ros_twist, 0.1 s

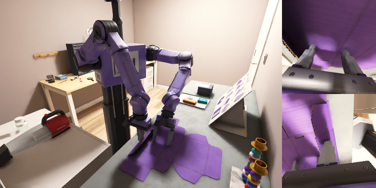R 478 -134 46, -1 0 -100, -92 -40 0, 0. L 530 -42 20, 21 -46 -86, 92 40 0, 69. Base. Camera 945 -444 535, -76 51 -41, 57 82 -2

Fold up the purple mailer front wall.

right_twist: {linear: {x: -0.108, y: -0.149, z: 0.056}, angular: {x: -0.04, y: -0.01, z: 0.04}}
right_gripper: {position: 0.015}
left_twist: {linear: {x: 0.000, y: 0.000, z: 0.000}, angular: {x: 0.00, y: 0.00, z: 0.00}}
left_gripper: {position: 0.070}
cmd_vel: {linear: {x: 0.000, y: 0.000}, angular: {z: 0.00}}
